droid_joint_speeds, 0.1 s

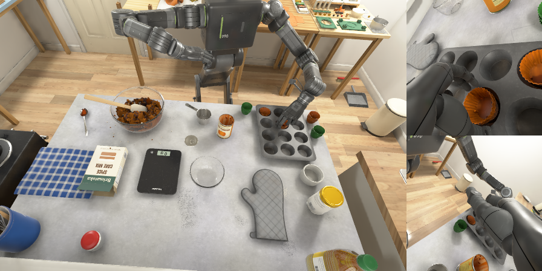R joints 114 72 -101 104 148 -79 -68, 347 -244 303, -4 25 -97, -15 95 26, 0, tips 64 96 80, 23 81 105, 5 84 111, -13 78 106, -32 68 91. L joints 47 39 -42 85 75 -70 -34, 520 188 49, 0 0 -100, -49 87 0, 69, tips 15 -5 125, 24 -88 125, 6 -89 125, -10 -40 66, -22 -39 59. Torso joints 383. Base. Camera 1085 -398 865, -56 15 -82, 20 98 4

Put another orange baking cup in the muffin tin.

[0.00, 0.00, 0.00, 0.00, 0.00, 0.00, 0.00, 1.00, 0.000, 0.000, 0.000, 0.000, 0.000, 0.000, 0.000, 0.000, 0.000, 0.000, 0.000, 0.000, 0.000, 0.000, 0.000, 0.00, 0.00, 0.00, 0.00, 0.00, 0.00, 0.00, 0.37, -0.001, -0.042, 0.000, 0.000, 0.030, 0.000, 0.000, 0.060, 0.000, 0.000, 0.000, 0.000, 0.000, 0.000, 0.000, 0.000, 0.000, 0.000, 0.00]
